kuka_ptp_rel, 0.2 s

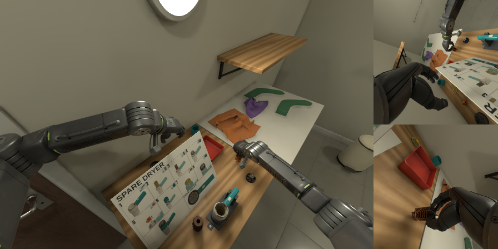R joints 34 37 -48 74 28 -40 -1, 609 -279 95, 18 -31 -93, 87 49 0, 26, tips 13 19 104, 20 58 105, 6 58 105, -8 34 51, -17 33 47. L joints 73 41 -77 119 53 -66 14, 503 58 341, 27 17 -95, -51 86 0, 48, tips 13 -9 105, 20 -70 105, 5 -69 106, -8 -33 55, -18 -33 50. Torso joints 886. Base. Camera 138 0 760, 72 1 -69, 1 -100 0

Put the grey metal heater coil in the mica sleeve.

R: PTP_REL {A1 -2.24, A2 6.38, A3 -1.14, A4 11.79, A5 4.19, A6 -0.90, A7 -3.51}
R: GRIP(11.3)
R: SET_thumb({thumb_x 0.3, thumb_y 3.5, thumb_z -1.9})
R: SET_index({index_x -0.3, index_y -1.2, index_z -0.7})
R: SET_middle({middle_x -0.9, middle_y -2.3, middle_z -1.1})
R: SET_ring({ring_x 0.1, ring_y -0.1, ring_z -1.5})
R: SET_little({little_x -0.8, little_y 0.0, little_z -1.1})
L: PTP_REL {A1 -0.01, A2 -0.01, A3 0.00, A4 -0.08, A5 0.03, A6 0.05, A7 -0.06}
L: GRIP(48.0)
